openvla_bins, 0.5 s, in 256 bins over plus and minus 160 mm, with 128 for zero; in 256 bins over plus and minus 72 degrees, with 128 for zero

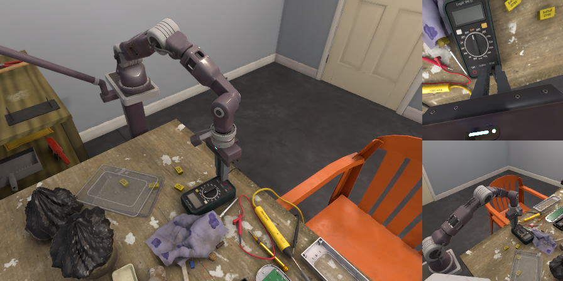R 35 107 810, 1 74 67, -56 -55 62, 16. Camera 683, 0 -75 -67

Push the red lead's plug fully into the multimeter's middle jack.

143 174 70 107 133 114 37
